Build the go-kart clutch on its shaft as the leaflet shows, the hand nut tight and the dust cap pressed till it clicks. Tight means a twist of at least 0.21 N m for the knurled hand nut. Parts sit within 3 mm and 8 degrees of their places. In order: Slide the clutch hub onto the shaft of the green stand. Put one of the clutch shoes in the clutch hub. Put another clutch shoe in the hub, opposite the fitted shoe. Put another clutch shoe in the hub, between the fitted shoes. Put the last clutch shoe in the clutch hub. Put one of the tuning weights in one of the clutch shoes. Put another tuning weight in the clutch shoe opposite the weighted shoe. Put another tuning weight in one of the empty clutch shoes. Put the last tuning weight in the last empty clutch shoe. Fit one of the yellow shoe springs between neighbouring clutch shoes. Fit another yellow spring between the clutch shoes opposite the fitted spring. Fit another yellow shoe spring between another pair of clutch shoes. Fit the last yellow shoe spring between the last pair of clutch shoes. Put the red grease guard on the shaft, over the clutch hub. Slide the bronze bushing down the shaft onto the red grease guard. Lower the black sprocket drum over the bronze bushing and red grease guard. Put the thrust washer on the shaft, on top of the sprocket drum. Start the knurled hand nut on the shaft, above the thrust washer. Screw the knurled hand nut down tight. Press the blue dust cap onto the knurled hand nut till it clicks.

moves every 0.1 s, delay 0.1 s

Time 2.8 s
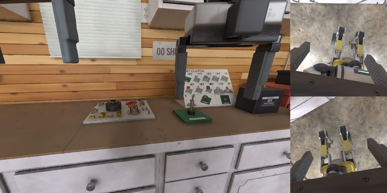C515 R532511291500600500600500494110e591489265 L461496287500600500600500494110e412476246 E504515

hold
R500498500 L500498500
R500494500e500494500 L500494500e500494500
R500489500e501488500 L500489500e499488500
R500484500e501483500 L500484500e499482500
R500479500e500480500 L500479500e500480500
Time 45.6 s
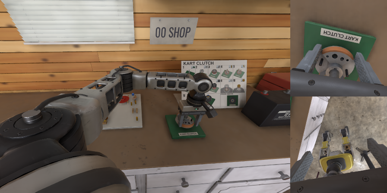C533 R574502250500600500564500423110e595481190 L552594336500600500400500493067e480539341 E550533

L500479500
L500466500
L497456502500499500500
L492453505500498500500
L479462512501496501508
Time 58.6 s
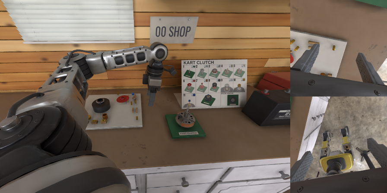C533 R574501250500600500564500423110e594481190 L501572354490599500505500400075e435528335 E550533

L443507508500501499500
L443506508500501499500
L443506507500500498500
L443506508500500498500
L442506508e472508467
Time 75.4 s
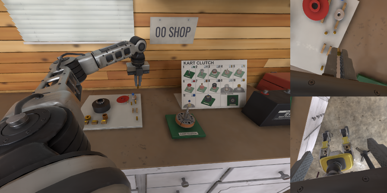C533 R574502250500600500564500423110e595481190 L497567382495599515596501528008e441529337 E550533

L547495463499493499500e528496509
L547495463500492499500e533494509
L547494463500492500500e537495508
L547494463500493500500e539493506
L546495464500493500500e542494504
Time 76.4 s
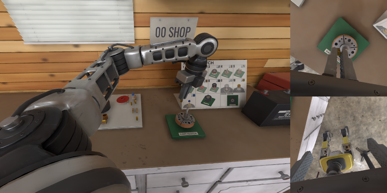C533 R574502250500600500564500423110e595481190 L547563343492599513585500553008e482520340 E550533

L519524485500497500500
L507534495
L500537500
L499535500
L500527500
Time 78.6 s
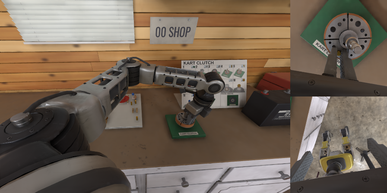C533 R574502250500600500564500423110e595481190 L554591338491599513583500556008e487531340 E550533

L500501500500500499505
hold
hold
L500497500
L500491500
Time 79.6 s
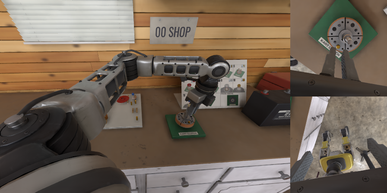C533 R574502250500600500564500423110e594481190 L551573338493599511583500556013e483524341 E550533

L456488511495501497500
L448503514494501497500
L445510515493501497500
L446513514493501496500
L446514513493501496500
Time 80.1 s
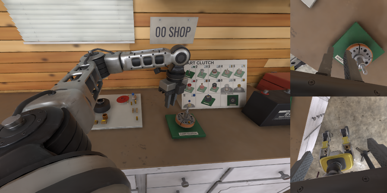C533 R574502250500600500564500423110e595481190 L523573345500600500584500554021e452527341 E550533

L447514514494501496500
L450515514494501497500
L453517512494501497500
L457519511495501497500
L467519508496501498500
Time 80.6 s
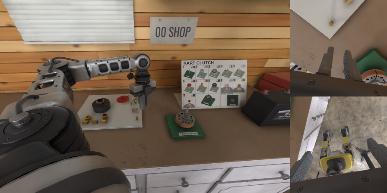C533 R574502250500600500564500423110e595481190 L496582352507599489585500553021e427531330 E550533

L480518505
L491513503499500500500
hold
L499501500
hold
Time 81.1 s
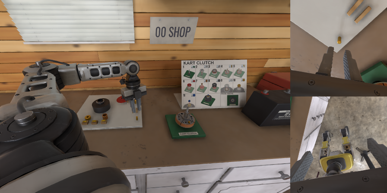C533 R574502250500600500564500423110e595481190 L491588354508599487585500552021e423531327 E550533

hold
L500506500
L500513500
L501519500
L501520500
L500518500
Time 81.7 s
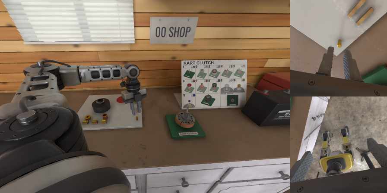C533 R574502250500600500564500423110e595481190 L491594354508599487585500552021e424532328 E550533

L500513500
L500508500
hold
hold
L500500500500500500479
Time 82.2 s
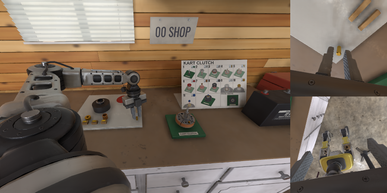C533 R574502250500600500564500423110e595481190 L491599354508599487585500552021e424532328 E550533

hold
hold
hold
L500499500
L500496500
L500491500
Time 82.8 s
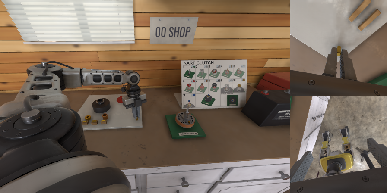C533 R574502250500600500564500423110e595481190 L491599354508599487585501552008e424532328 E550533

L500486500
L500484500
L500485500
L500488500
L500493500
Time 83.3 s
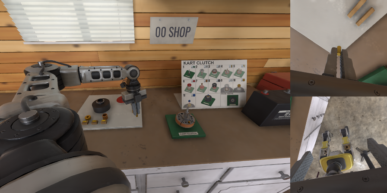C533 R574502250500600500564500423110e595481190 L491591354508599487585500552008e423531327 E550533

hold
hold
L500492500
L501482500
L507470500
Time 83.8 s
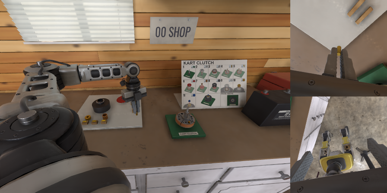C533 R574502250500600500564500423110e595481190 L491588354508599487585500552008e423531327 E550533

L517461500
L532463500500499500500
Re500500499 L544471500e537492522
L552479499500499500500
L556483499
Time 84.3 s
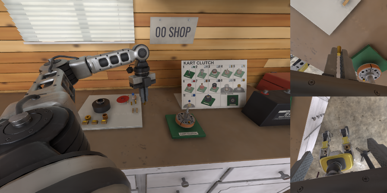C533 R574502250500600500564500423110e595481190 L507570354508599487585500553008e439528336 E550533

L556488499500499500500
L555490500500498499500
L553492499
L550496499
L545505500501499500500
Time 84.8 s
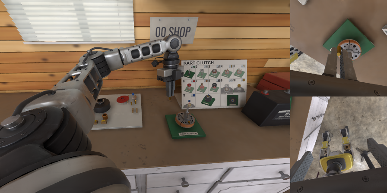C533 R574502250500600500564500423110e595481190 L537564353508599487584501555008e467525342 E550533

L537514500e535500499
L521524500e517504499
L507533500
L499536501
L499533501
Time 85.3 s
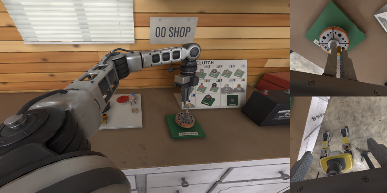C533 R574502250500600500564500423110e595481190 L550576353508599487583500556008e476529342 E550533

L499525500
L500517500
L500509500
hold
hold
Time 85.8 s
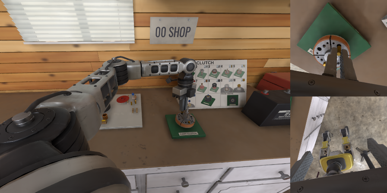C533 R574502250500600500564500423110e595481190 L550586353508599487583500556008e475532342 E550533

hold
L500502500
L500504500
L500505500
L500506500
L500507500
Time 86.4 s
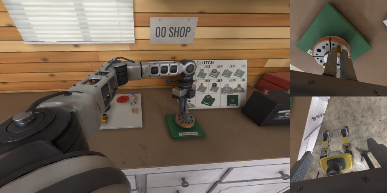C533 R574502250500600500564500423110e595481190 L550588353508599487583500556008e475533342 E550533

L500507500
L500507500
L500506500
L500504500
hold
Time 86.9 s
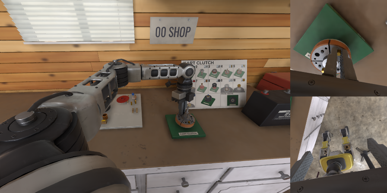C533 R574502250500600500564500423110e595481190 L550591353508599487583500556008e475534342 E550533

hold
L500501500500500500510
L500501500500500500505
hold
hold
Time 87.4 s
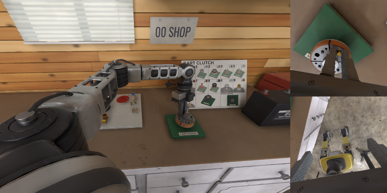C533 R574502250500600500564500423110e595481190 L550591353508599488583500556013e475534342 E550533

L500497500
L500491500
L500480500
Re500500499 L500469500e500485500
L497461502500502500500
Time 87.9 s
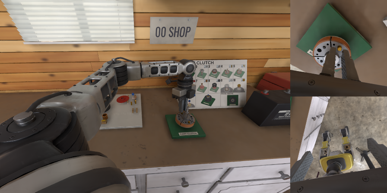C533 R574502250500600500564500423110e595481190 L550583353508599488583500556013e475531342 E550533

L490458506500506500500
L478467513501514500508
L464484522502524500500
L455499528502529501500
L452507529501531501500
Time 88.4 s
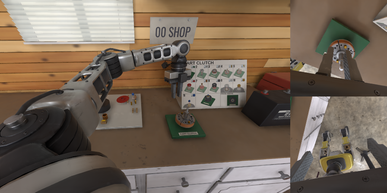C533 R574502250500600500564500423110e595481190 L535570362504599488597499526021e466527342 E550533

L452510529501532501500e473502498
L451511529501532501500e474500497
L452512529500532501500
L453513529500531501500
L454513528499530501500
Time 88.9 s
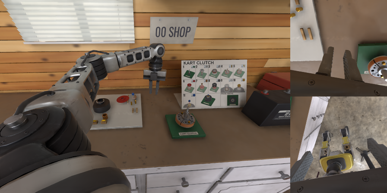C533 R574502250500600500564500423110e594481190 L508576378496599489594500467021e453528341 E550533

L456514526499529501500
L460516524499527501500
L465517522499524501500
L474517516499518501500
L485516509499511501500
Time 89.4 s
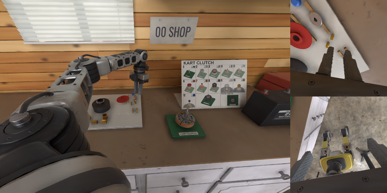C533 R574502250500600500564500423110e594481190 L488585390490599489570500428021e449531340 E550533

L493511504500505501500
L498505502
hold
L500500500
hold
L500503500
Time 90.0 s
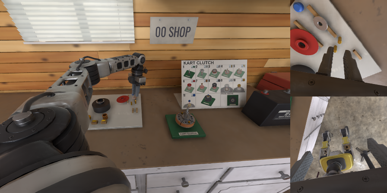C533 R574502250500600500564500423110e594481190 L486588391488599490567500425021e449532340 E550533

L500510499
L501516499
L500519500
L500519500
L500516500
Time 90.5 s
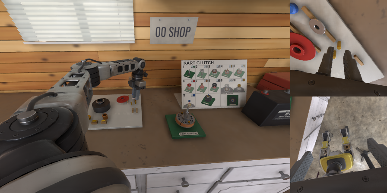C533 R574502250500600500564500423110e594481190 L486596391488599490567500426021e449534340 E550533

L501511500
hold
L500501500
L500500500500500500479
hold
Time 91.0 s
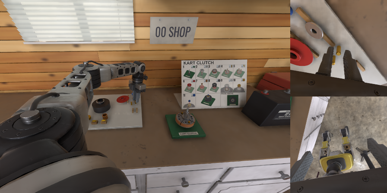C533 R574502250500600500564500423110e594481190 L486599391488599490567500426013e449535340 E550533

hold
hold
L500499500
L500496500
L500492500e499495500
L500486500e498491500
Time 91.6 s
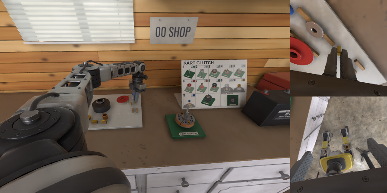C533 R573502250500600500564500423110e594481190 L486597391488599490567500425008e449534340 E550533

L500483500e498492499
L500484500e498497498
L500488500e499497500
L499494500
L500498500
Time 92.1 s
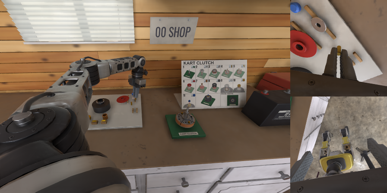C533 R574502250500600500564500423110e594481190 L486590391488599490567500425008e449532340 E550533

hold
hold
L500492500
L501482499
L507469496500501500500
L515461491
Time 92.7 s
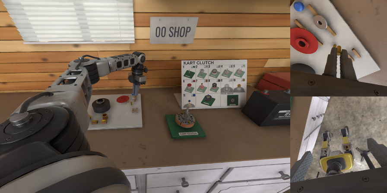C533 R574502250500600500564500423110e595481190 L488583390489599490566500425008e449530340 E550533

L528465483500501500500
L540474476500502500500
L547482473500503500500
L549487471500503500500
L549490470499503500500e527493503
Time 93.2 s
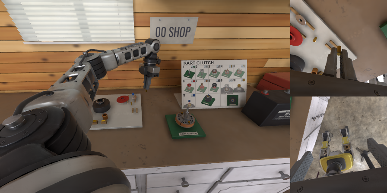C533 R574502250500600500564500423110e594481190 L509569378488599491563501422008e457527342 E550533

L550492470e531491502
L550492471500502499500
L550492470500503499500
L549492471500503500500
L547494472500502500500
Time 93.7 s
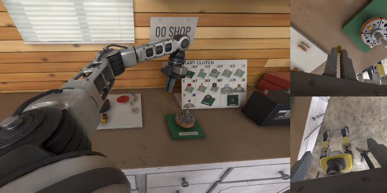C533 R574502250500600500564500423110e594481190 L536564362487599491559500419008e477523342 E550533

L546496472500502500500
L543500474500503500500
L538507477e533499490
L532515481500502499500e525501491
L519525489e515510496
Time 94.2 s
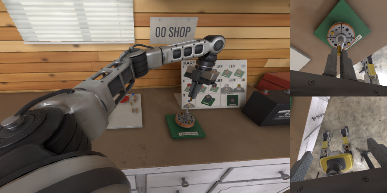C533 R573502250500600500564500423110e594481190 L558567348487599492556500417008e496523337 E550533

L506533497e502515501
L500535500
L499533500
L499526500
L500517501
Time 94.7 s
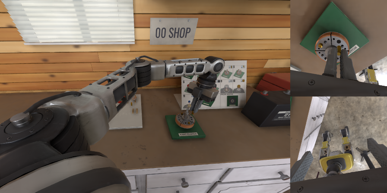C533 R574503250500600500564500423110e595481190 L560585347487599492556500417008e496532337 E550533

L500508501
hold
hold
L499502500
L499504500
L500506500
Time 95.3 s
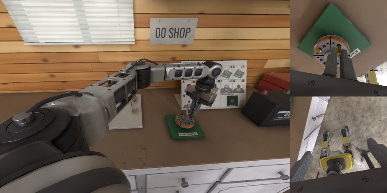C533 R574503250500600500564500423110e595481190 L560587347487599492556500417008e496533337 E550533

L500506500
L500507500
L500507500
L500507500
L500506500
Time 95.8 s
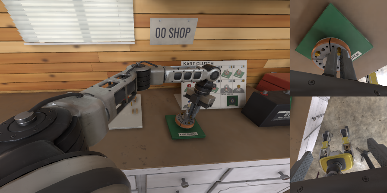C533 R574503250500600500564500423110e595481190 L560591347487599492556500417008e496535337 E550533

L500504500
hold
hold
L500501500500500501510
L500501500500500500506
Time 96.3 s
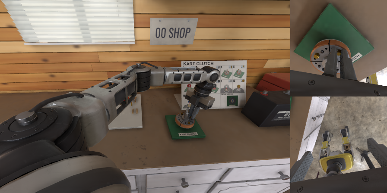C533 R574503250500600500564500423110e595481190 L560592347487599492556500417018e496535337 E550533

hold
hold
L500497500
L500491500
L500479500
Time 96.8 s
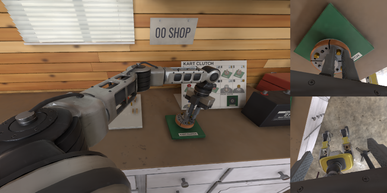C533 R574503250500600500564500423110e595481190 L560590347487599492556500417014e496535337 E550533

L500467500
L496460502
L487458506
L474468513500500499508e476485508
L460484520501501498500e459490511
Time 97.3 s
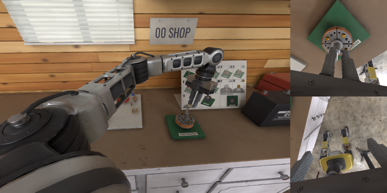C533 R574503250500600500564500423110e595481190 L554571350488599492556500417021e490527339 E550533

L451499524501501498500
L449506525501500498500
L449508525501501498500
L449509524501501498500
L449510524501501498500
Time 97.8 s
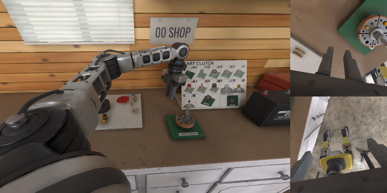C533 R574502250500600500564500423110e595481190 L526573364493600495554499416022e463528342 E550533

L449511525502501498500
L449511525502501498500
L449511525501500498500
L451511524501500498500
L453512523502501498500
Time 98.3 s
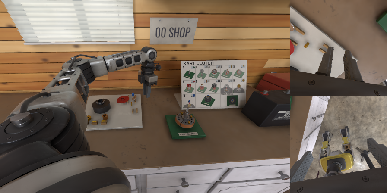C533 R574503250500600500564500423110e595481190 L498579377497600497553499415022e441531337 E550533

L456513521
L459516520501500499500
L468518516501500499500
L481517509501500499500
L491511504
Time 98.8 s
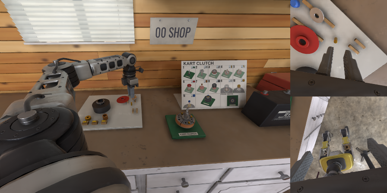C533 R574503250500600500564500423110e595481190 L479588386500600499553500415022e431532333 E550533

L497505501
hold
hold
hold
L501506500
L501513501
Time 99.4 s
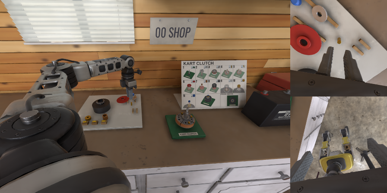C533 R574503250500600500564500423110e595481190 L478589386500600500553500415022e431532333 E550533

L500519501
L500520500
L500517500
L500513500e501499502
L501508500e501497501
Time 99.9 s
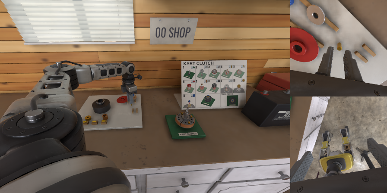C533 R574503250500600500564500423110e595481190 L478599387500600500553500415022e432533333 E550533

hold
hold
hold
L500500500500501500478
hold
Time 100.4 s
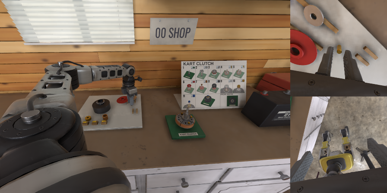C533 R574503250500600500564500423110e595481190 L479601387500600500552500415008e432533333 E550533

L500500500500500500500
hold
L500498500
L500494500
L500489500
L500484500
